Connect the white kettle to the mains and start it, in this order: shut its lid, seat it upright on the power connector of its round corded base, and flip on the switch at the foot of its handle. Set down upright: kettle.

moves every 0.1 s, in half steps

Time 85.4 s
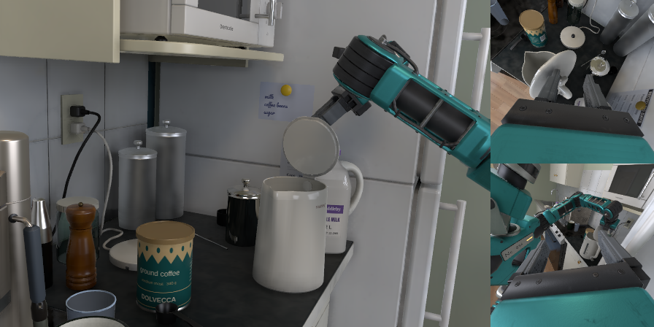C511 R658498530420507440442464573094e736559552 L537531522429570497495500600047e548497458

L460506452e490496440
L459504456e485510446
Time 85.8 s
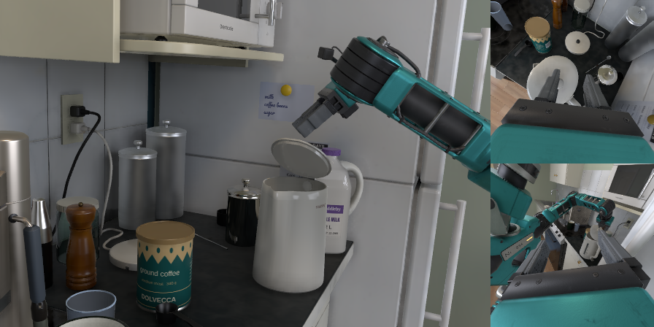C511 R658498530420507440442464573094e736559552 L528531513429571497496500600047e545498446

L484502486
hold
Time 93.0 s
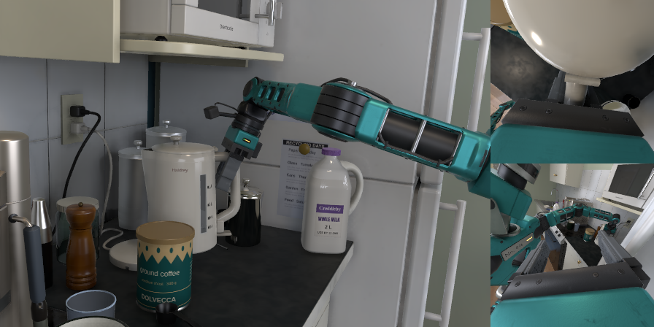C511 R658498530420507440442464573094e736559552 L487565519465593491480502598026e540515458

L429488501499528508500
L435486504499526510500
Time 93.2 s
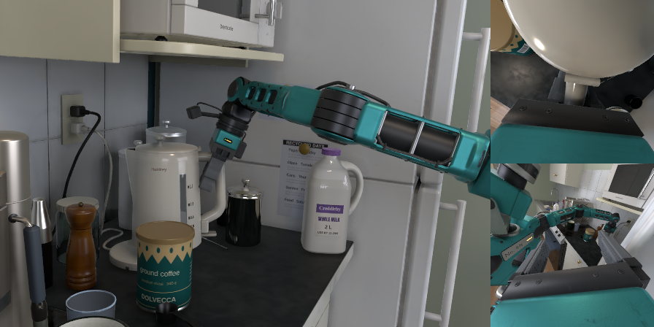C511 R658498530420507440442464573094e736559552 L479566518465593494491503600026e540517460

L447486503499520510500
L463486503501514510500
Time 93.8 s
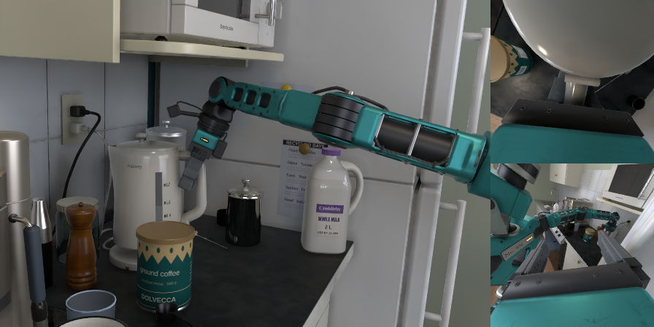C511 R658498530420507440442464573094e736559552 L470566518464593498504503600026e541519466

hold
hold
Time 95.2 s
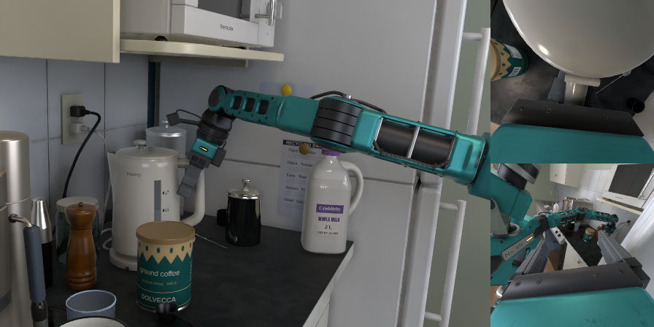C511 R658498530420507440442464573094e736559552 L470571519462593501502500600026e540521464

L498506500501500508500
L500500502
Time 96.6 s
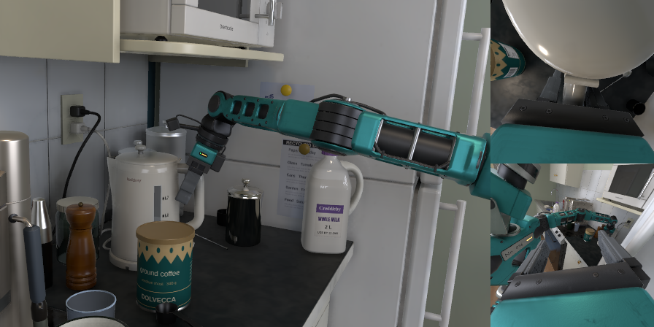C511 R658498530420507440442464573094e736559552 L469573519461592502502499600043e540522464

L516500500e499486480
L536498499
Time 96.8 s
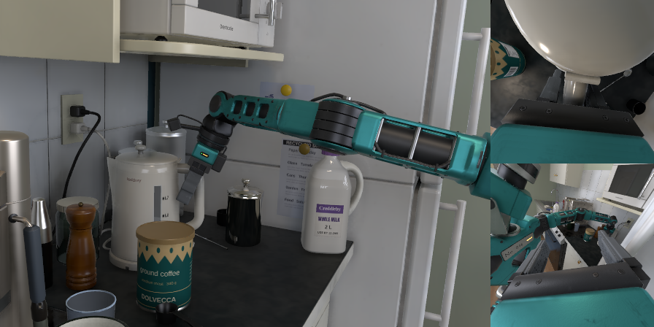C511 R658498530420507440442464573094e736559552 L471573519461592502502499600042e540521462

L557496497
L569496497500500500460
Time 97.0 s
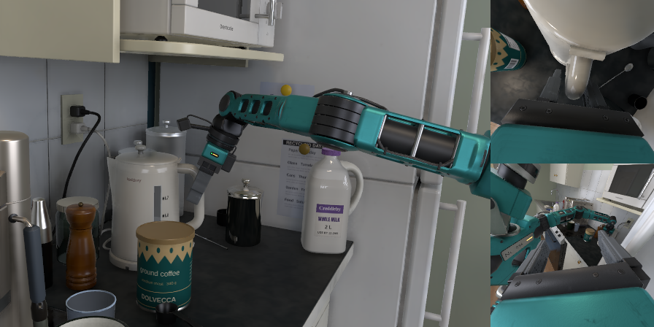C511 R658498530420507440442464573094e736559552 L477572519461592502502499600042e539519457

L571504499499500506460
L565514498500500514460e492508457
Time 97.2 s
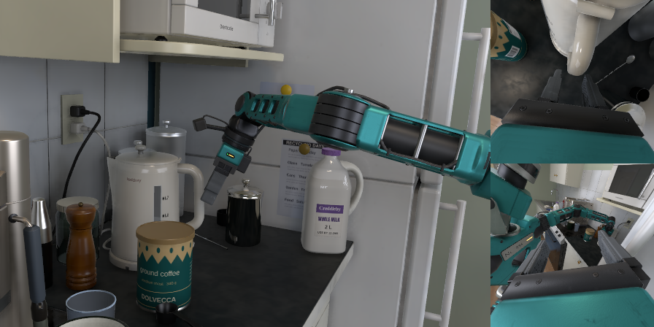C511 R658498530420507440442464573094e736559552 L485572519459591502502499600036e538518451

L542524499499500522464e494516469
L514534500498500528500
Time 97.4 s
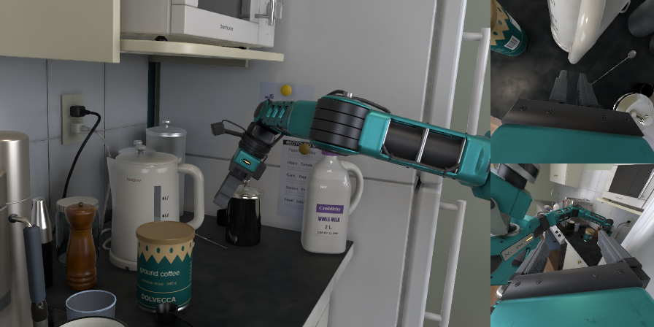C511 R659498530420507440442464573094e736559552 L490575519451587502502499600018e537520447

L500540500500500532500
L498538500500500532500e496522499
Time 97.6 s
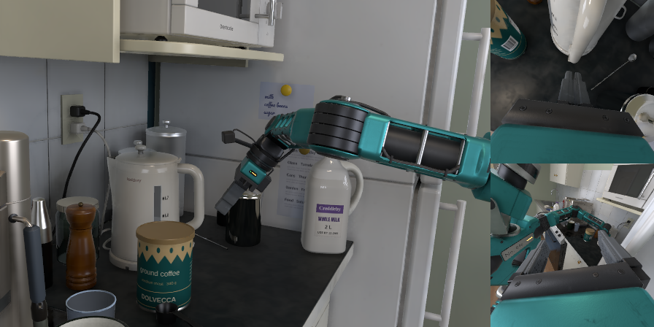C511 R658498530420507440442464573094e736559552 L490579519441581502502499600000e537522447

L498536500500500532500e496528501
L498536500500500532500e498520512
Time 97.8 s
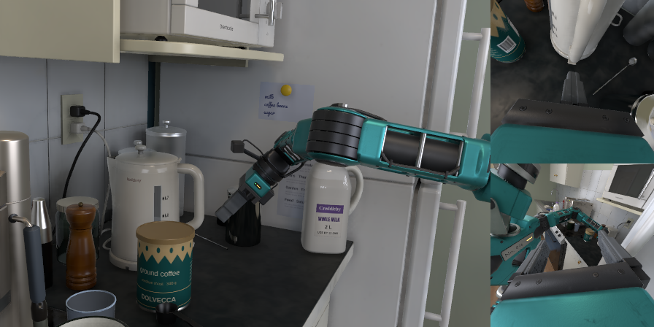C511 R658498530420507440442464573094e736559552 L490583519431572502502500600000e536525447

L486540502501500526500
L469540502501500520500
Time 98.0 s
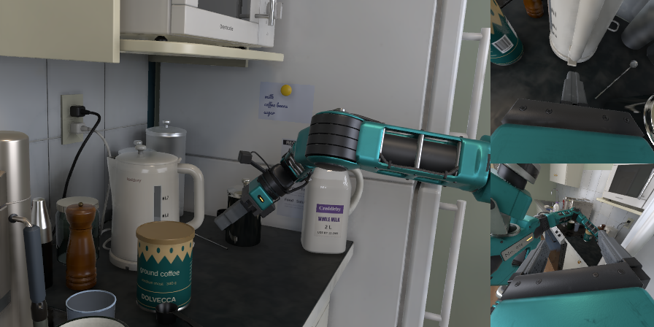C511 R659498530420507440442464573094e736559552 L488588519424565502502500600000e536526449

L458536501500500512500
L458528501
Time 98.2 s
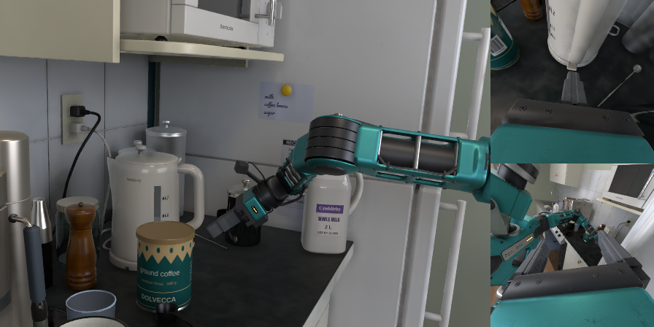C511 R658498530420507440442464573094e736559552 L484592519420561502502500600000e536528451

L462522501e499522506
L468518500
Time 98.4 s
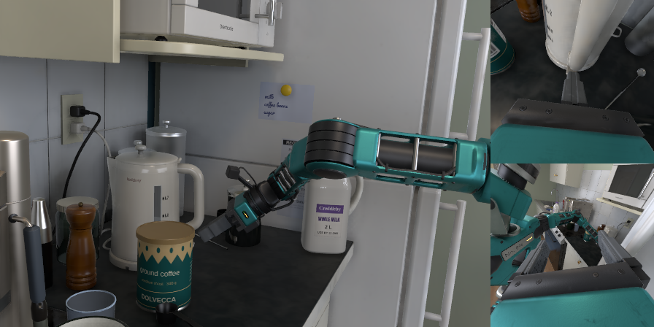C511 R658498530420507440442464573094e736559552 L480594519420560502502500600000e536531452

L480512499
L494504501
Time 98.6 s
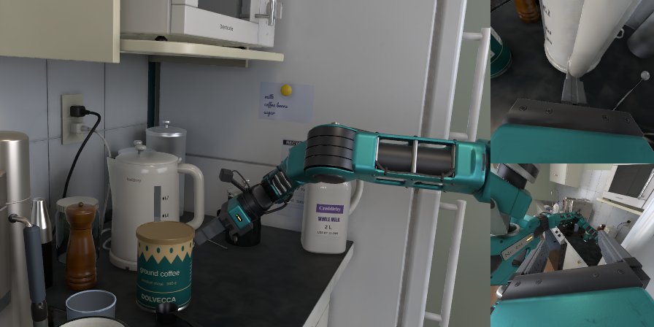C511 R658498530420507440442464573094e736559552 L477596519420561502502500600000e536532453

hold
hold
hold
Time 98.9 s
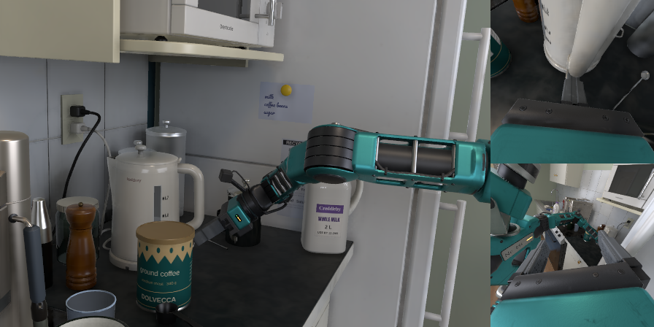C511 R658498530420507440442464573094e736559552 L477596519420561502502500600000e536532453

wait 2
L502502500
hold
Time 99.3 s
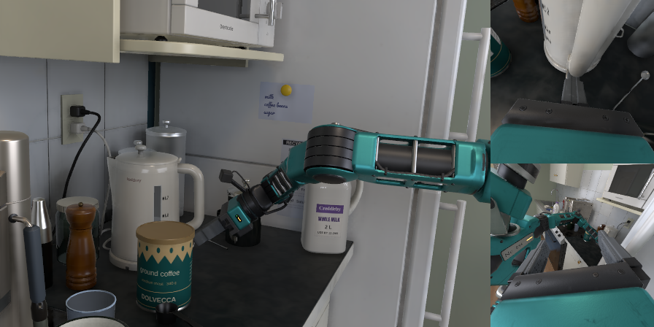C511 R658498530420507440442464573094e736559552 L477596519420561502502500600000e536532453

hold
L500502500
L500506500
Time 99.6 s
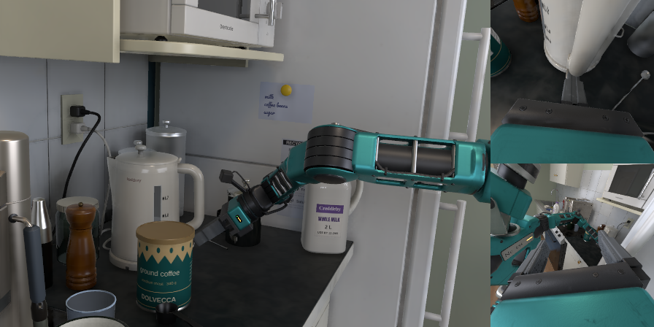C511 R658498530420507440442464573094e736559552 L477596519420561502502500600000e536532453

L500510500
L498512502
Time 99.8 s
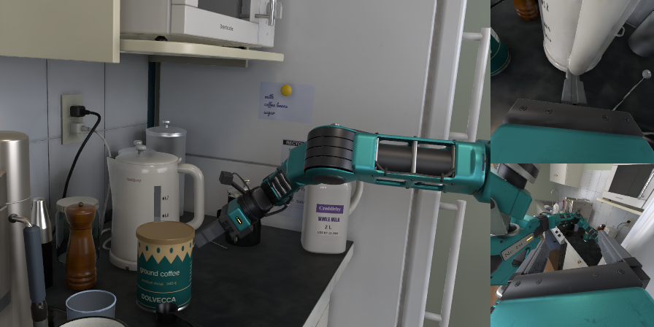C511 R658498530420507440442464573094e736559552 L477598519420561502502500600000e536533453

L498512502
L498512500
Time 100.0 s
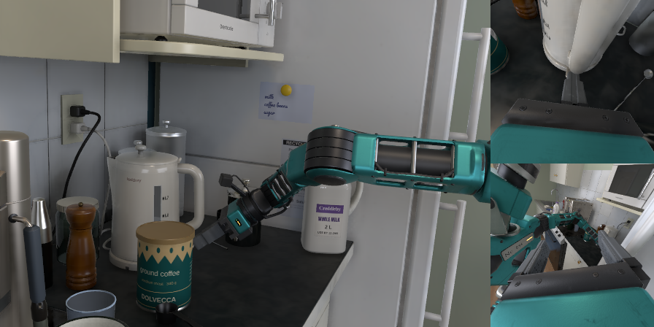C511 R658498530420507440442464573094e736559552 L477598519420560502502500600000e537533454

L498512500
L498506500
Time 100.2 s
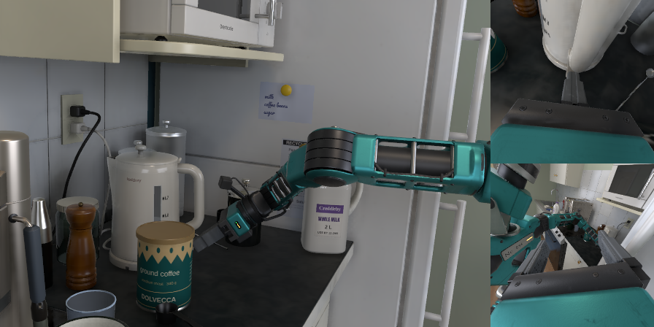C511 R658498530420507440442464573094e736559552 L477600519420561502502500600000e537534454

hold
hold
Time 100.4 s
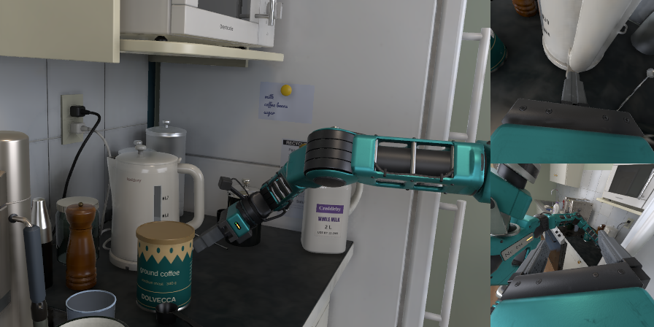C511 R658498530420507440442464573094e736559552 L477600519420560502502500600000e537534454

L512492502
L524482501500500500540
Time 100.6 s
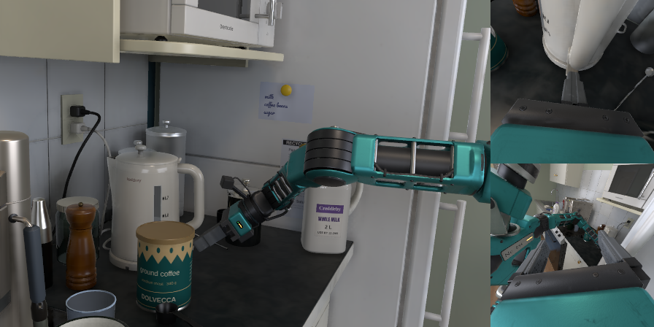C511 R658498530420507440442464573094e736559552 L479599519420561502502500600000e537533454

L534472498500500500540
L541464497500500500540
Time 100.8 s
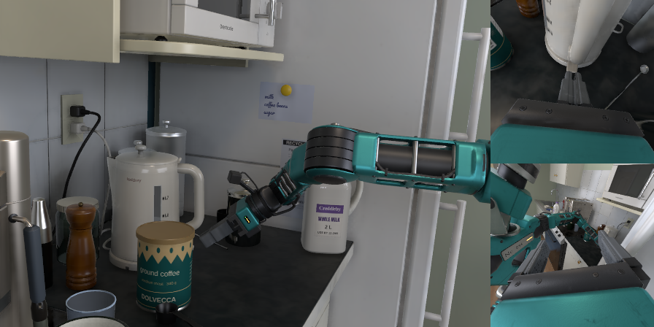C511 R658498530420507440442464573094e736559552 L481597519420561502502500600005e536532452

L544448500501500496540
L549434498499498492540
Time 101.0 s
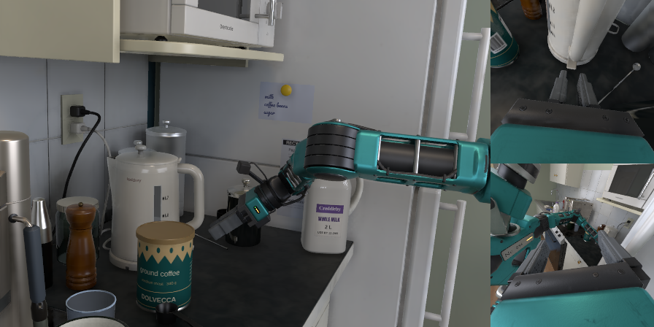C511 R658498530420507440442464573094e736559552 L488589519422562502502499600028e536530449

L553426499499500490540
L553426499499500490540e502470486
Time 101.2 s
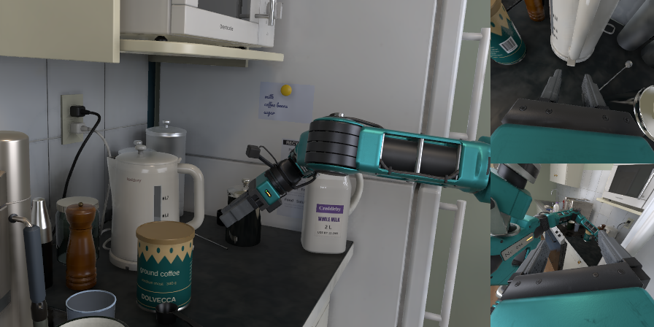C511 R658498530420507440442464573094e736559552 L494581519424565502502499600046e536528447

L553428499499498492540
L550432500499498492540
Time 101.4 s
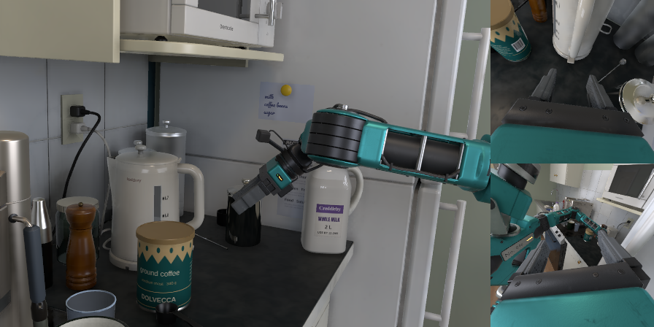C511 R658498530420507440442464573094e736559552 L500573519426567502502499600064e536524445

L538448499499500492535
L524464499
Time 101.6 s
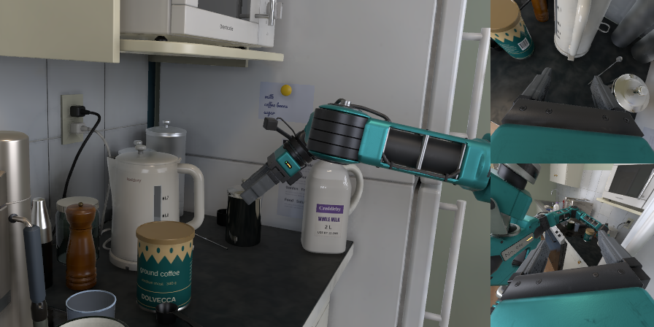C511 R658498530420507440442464573094e736559552 L504567519428569502502500600082e536523445

L510482499
hold
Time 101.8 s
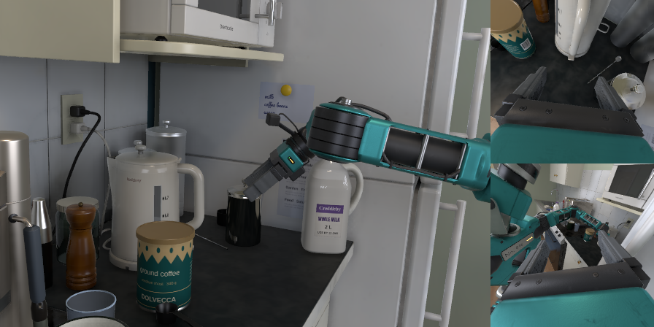C511 R658498530420507440442464573094e736559552 L504566519428569502502500600094e536522445

L500500500
hold
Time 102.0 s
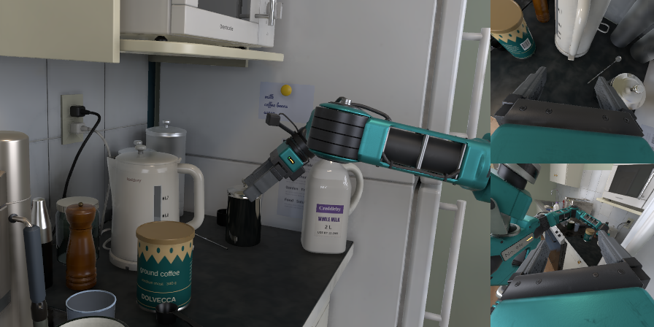C511 R658498530420507440442464573094e736559552 L504566518428569502502500600094e536522445

hold
hold
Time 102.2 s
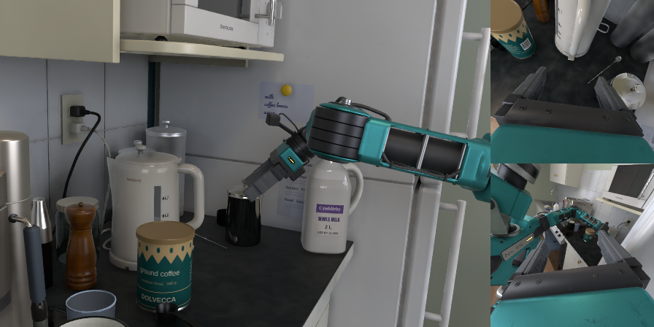C511 R658498530420507440442464573094e736559552 L504566518428569502502500600094e536522445

hold
hold
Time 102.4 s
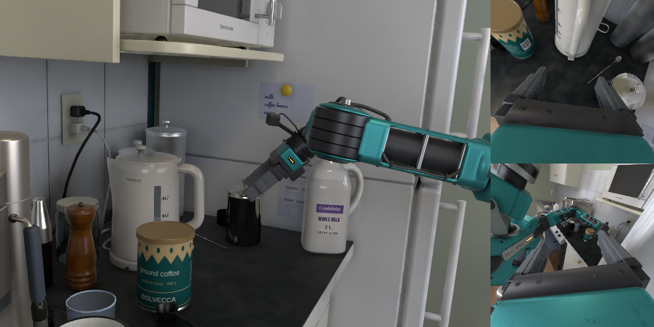C511 R658498530420507440442464573094e736559552 L504566518428569502502500600094e536522445

hold
hold
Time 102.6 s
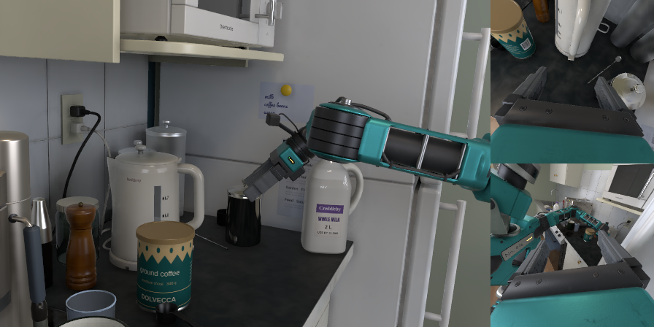C511 R658498530420507440442464573094e736559552 L504566519428569502502500600094e536522445

done
